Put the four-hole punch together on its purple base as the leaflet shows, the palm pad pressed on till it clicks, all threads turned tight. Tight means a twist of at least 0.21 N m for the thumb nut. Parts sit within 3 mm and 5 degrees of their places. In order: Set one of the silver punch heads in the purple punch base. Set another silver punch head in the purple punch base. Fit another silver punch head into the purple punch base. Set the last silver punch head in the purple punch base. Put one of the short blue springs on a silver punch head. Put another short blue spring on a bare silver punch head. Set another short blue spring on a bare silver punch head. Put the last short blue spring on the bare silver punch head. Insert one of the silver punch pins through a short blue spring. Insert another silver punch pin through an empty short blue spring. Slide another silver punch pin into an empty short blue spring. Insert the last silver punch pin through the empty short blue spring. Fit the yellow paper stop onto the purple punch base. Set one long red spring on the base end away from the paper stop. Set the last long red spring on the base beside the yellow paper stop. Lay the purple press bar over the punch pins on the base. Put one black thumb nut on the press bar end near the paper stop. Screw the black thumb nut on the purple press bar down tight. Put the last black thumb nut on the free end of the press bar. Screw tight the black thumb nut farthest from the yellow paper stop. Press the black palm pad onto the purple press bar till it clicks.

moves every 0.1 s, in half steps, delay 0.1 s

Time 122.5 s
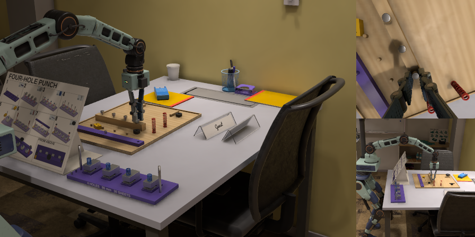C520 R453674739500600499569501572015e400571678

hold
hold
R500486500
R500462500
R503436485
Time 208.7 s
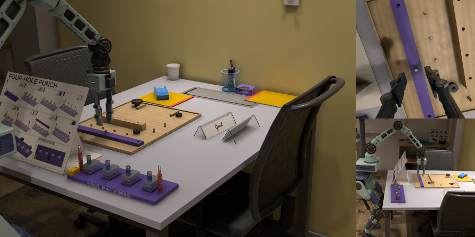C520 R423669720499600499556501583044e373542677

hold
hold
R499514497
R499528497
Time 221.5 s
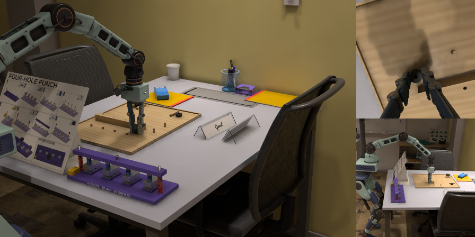C520 R453682727499600499417500556025e398565677

Re522498478
Re531500468
Re535502465
Re535504465
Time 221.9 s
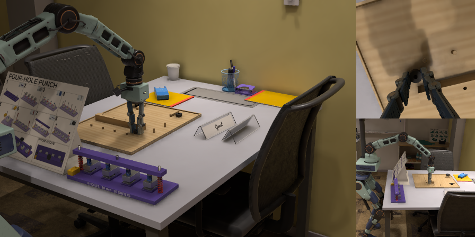C520 R453682727500600499417500555025e402565673

Re532508466
Re532512466
R500500500e532514466
Re532516466
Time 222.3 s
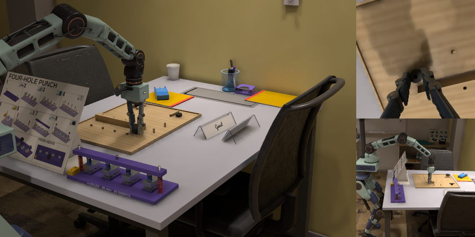C520 R453682726500600499417500555025e409567666

Re532522466
R500488500e523512469
R500464500e509490479
R496434495500498500500e497462476
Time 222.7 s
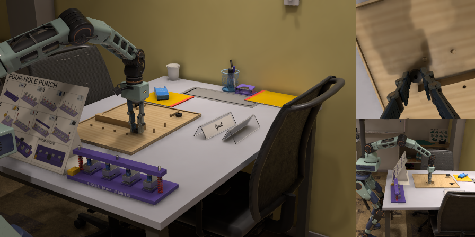C520 R453680727500600499417500555025e415570659

R492406483500490500500e489438469
R484392466500476500500
R472392445499462502500
R464402428499452502500
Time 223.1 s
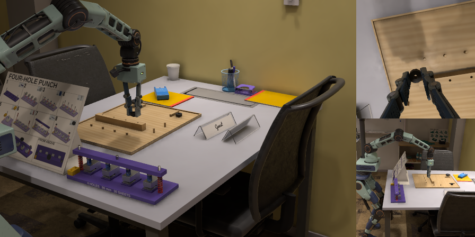C520 R450659721501600500410501545025e413557652

R459408413499444502500
R455416408498440503500e469426405
R454418407498436503500
R454420407498438503500
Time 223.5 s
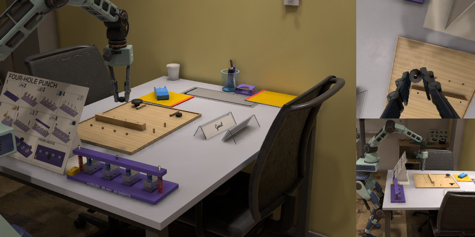C520 R441640702501600500400501503025e406538632

R454420407499438502500
R455418405499438502500
R455418405498436503500e422452419
R458424412498440503500e421462431
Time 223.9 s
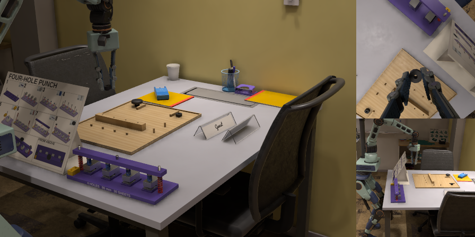C520 R431622682501600501409501458025e391523613

R461434424498450503500e425470446
R466440432498454503500e428476453
R468442433499454502500e447492439
R467440430499454502500e469508417
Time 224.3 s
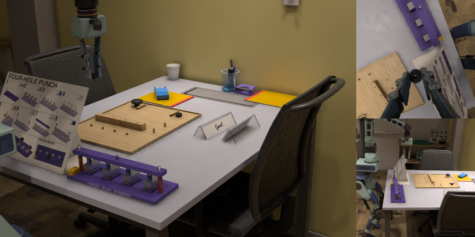C520 R423608666500600500432500427025e373515600

R465440426499452502500e481522401
R460460416499446502500e492540389
R456492411499440502500e498556384
R471546438499458502500e506544422
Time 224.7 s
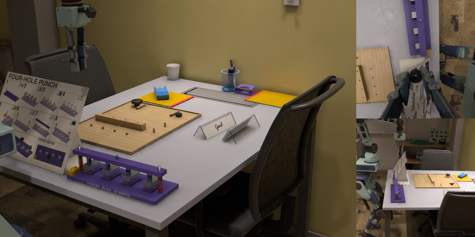C520 R415598649501600500464501407025e367520578

R489600473498480503500e518522473
R497630498e527506506
R499630502e531502515
R499630502e538502523
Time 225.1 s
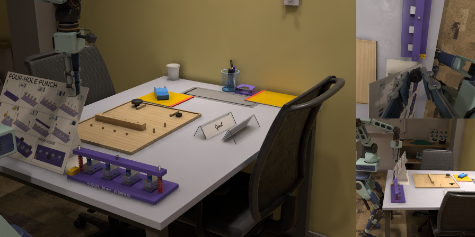C520 R412620643498600498478498402025e371526569

R501632503
R501622503
R501608503
R499578504
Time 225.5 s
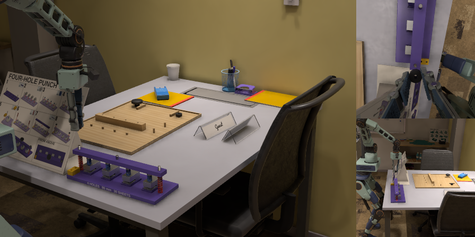C520 R412647643499600499478498402025e382527577

R498548503
R500524500
hold
R500500500
